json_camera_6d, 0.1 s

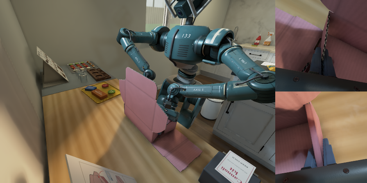R -20 92 749, -42 89 18, -57 -41 71, 10. L 100 190 595, -39 92 -2, -78 -32 54, 3. Base. Camera 481, 1 -87 -49
{"right": {"position": [-0.020, 0.092, 0.749], "rotation": [-0.708, -0.203, -0.677, -0.565, -0.411, 0.715], "gripper": 0.010}, "left": {"position": [0.100, 0.190, 0.595], "rotation": [-0.493, -0.229, -0.840, -0.778, -0.317, 0.543], "gripper": 0.003}, "base": [0.000, 0.000, 0.000]}

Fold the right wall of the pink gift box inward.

{"right": {"position": [-0.016, 0.101, 0.747], "rotation": [-0.711, -0.200, -0.674, -0.573, -0.392, 0.720], "gripper": 0.007}, "left": {"position": [0.100, 0.200, 0.603], "rotation": [-0.499, -0.239, -0.833, -0.768, -0.323, 0.553], "gripper": 0.000}, "base": [0.000, 0.000, 0.000]}
